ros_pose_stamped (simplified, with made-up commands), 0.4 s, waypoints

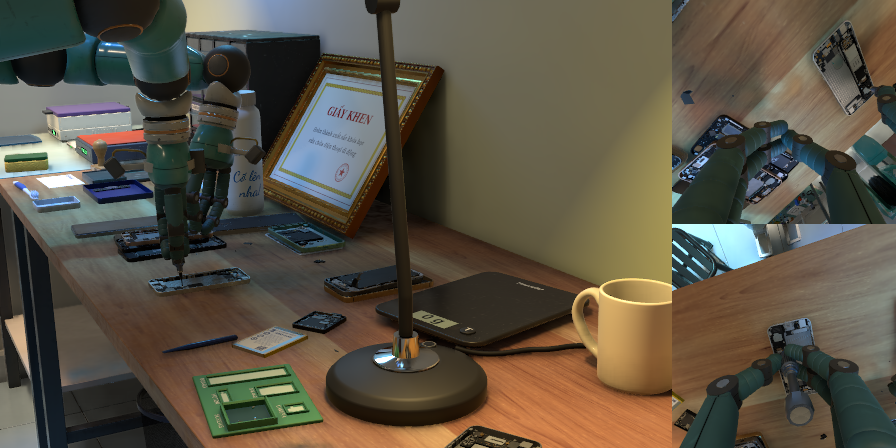R 505 -86 58, 1 0 -100, 23 97 0, 3, tips 0 -9 145, 12 9 146, -12 13 145. L 580 46 55, -29 -12 -95, -70 -65 29, 0, tips 0 6 145, 12 -4 146, -12 -3 146. Base. Camera 172 -1256 391, 43 87 -25, 90 -45 -2
right_pose: {position: {x: 0.5053, y: -0.0858, z: 0.0580}, orientation: {x: 0.114, y: 0.993, z: -0.001, w: 0.004}}
right_gripper: {position: 0.0030}
right_thumb: {thumb_x: 0.0000, thumb_y: -0.0093, thumb_z: 0.1450}
right_index: {index_x: 0.0115, index_y: 0.0087, index_z: 0.1458}
right_middle: {middle_x: -0.0115, middle_y: 0.0128, middle_z: 0.1453}
left_pose: {position: {x: 0.5801, y: 0.0457, z: 0.0547}, orientation: {x: 0.903, y: -0.400, z: -0.108, w: 0.112}}
left_gripper: {position: 0.0000}
left_thumb: {thumb_x: 0.0000, thumb_y: 0.0057, thumb_z: 0.1451}
left_index: {index_x: 0.0115, index_y: -0.0039, index_z: 0.1462}
left_middle: {middle_x: -0.0115, middle_y: -0.0032, middle_z: 0.1463}
base: {forward: 0.0000, left: 0.0000, turn_left: 0.000}

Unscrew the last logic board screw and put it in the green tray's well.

right_pose: {position: {x: 0.5069, y: -0.0896, z: 0.0550}, orientation: {x: -0.222, y: 0.975, z: -0.002, w: 0.003}}
right_gripper: {position: 0.0000}
right_thumb: {thumb_x: 0.0000, thumb_y: 0.0110, thumb_z: 0.1341}
right_index: {index_x: 0.0115, index_y: -0.0004, index_z: 0.1419}
right_middle: {middle_x: -0.0115, middle_y: -0.0090, middle_z: 0.1345}
left_pose: {position: {x: 0.5803, y: 0.0456, z: 0.0545}, orientation: {x: 0.903, y: -0.400, z: -0.109, w: 0.112}}
left_thumb: {thumb_x: 0.0000, thumb_y: 0.0039, thumb_z: 0.1444}
left_index: {index_x: 0.0115, index_y: -0.0024, index_z: 0.1454}
left_middle: {middle_x: -0.0115, middle_y: -0.0016, middle_z: 0.1459}
base: {forward: 0.0002, left: 0.0000, turn_left: 0.000}
